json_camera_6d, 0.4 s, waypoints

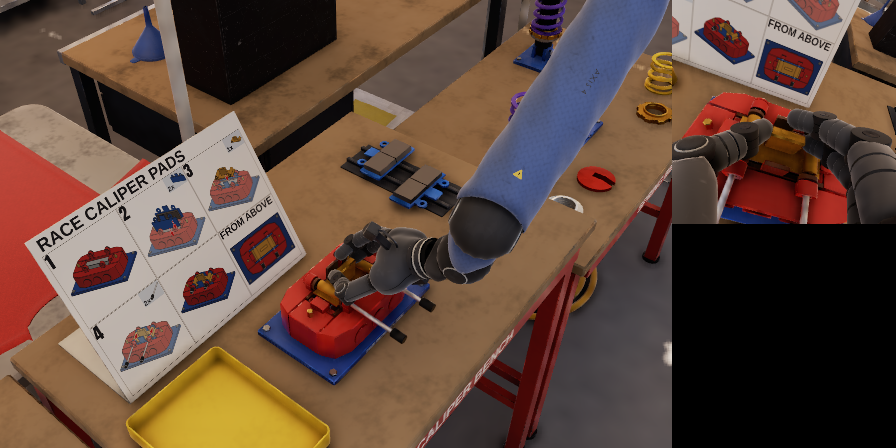R 14 68 1225, -61 9 79, 47 -75 46, 22, tips 0 -23 175, 15 13 173, -15 31 178. Base. Camera 1000, -2 -73 -68
{"arm": {"position": [0.014, 0.068, 1.225], "rotation": [-0.635, -0.651, -0.416, 0.472, -0.753, 0.459], "gripper": 0.022, "thumb": [0.000, -0.023, 0.175], "index": [0.015, 0.013, 0.173], "middle": [-0.015, 0.031, 0.178]}, "base": [0.000, 0.000, 0.000]}

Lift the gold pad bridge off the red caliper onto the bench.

{"arm": {"position": [0.018, 0.045, 1.208], "rotation": [-0.634, -0.651, -0.416, 0.472, -0.753, 0.460], "gripper": 0.004, "thumb": [0.000, -0.001, 0.167], "index": [0.015, 0.007, 0.172], "middle": [-0.015, 0.002, 0.169]}, "base": [0.000, 0.000, 0.000]}
